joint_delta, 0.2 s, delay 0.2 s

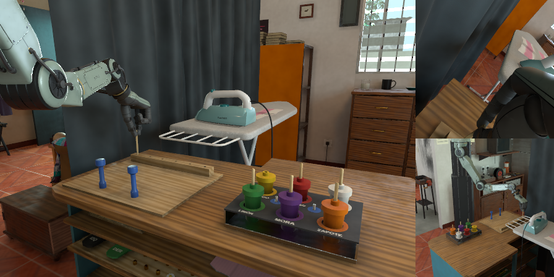R joints -59 28 72 -17 -63 26, 472 582 126, 6 3 -100, 81 59 7, 0, tips 19 45 149, 22 66 150, 8 53 87, -14 48 77. Torso joints 710. Base. Camera 251 -484 349, 42 87 -23, 90 -44 -1

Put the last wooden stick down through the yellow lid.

R500503536505462487500t501506498i501494498m500500494r500500496 B500500500
